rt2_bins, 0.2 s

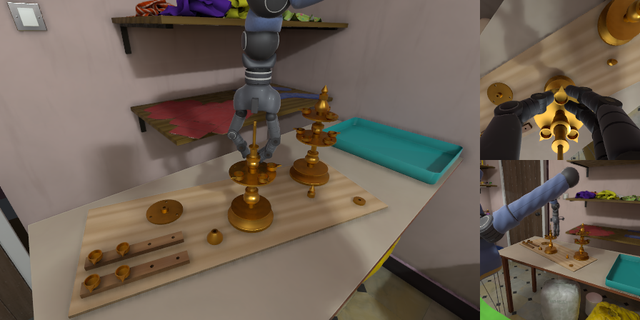R 729 -207 188, 1 0 -100, -68 -73 0, 18, tips 0 -22 177, 15 19 178, -15 19 178. Camera 282 136 478, 73 -48 -49, -55 -84 2

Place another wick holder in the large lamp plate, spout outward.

0 128 128 126 128 128 128 249 128 128 128 128 128 128 128 128 128
